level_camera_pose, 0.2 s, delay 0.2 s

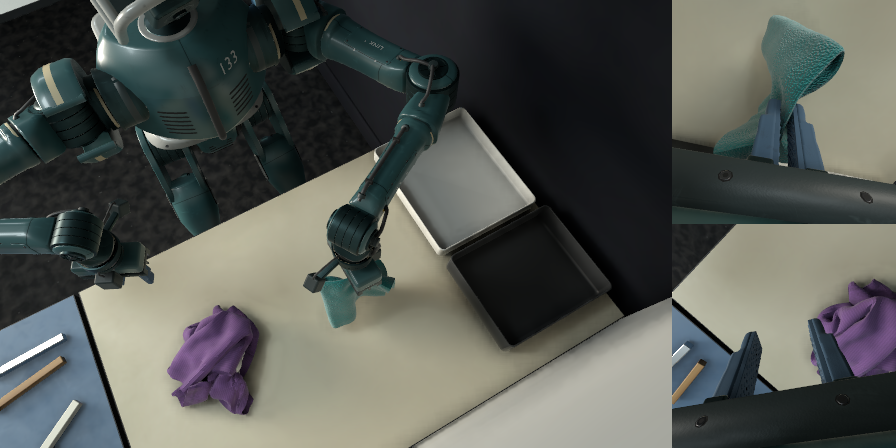R -398 868 272, 0 100 0, 100 0 5, 44. L 14 873 270, 3 100 -5, -47 5 88, 9. Base. Camera 1807, -2 92 40, 100 2 0
R401717318500600500600500505044 L503718318503600495453505588009 B500500500

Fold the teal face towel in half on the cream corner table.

L503719318503600495453505588004
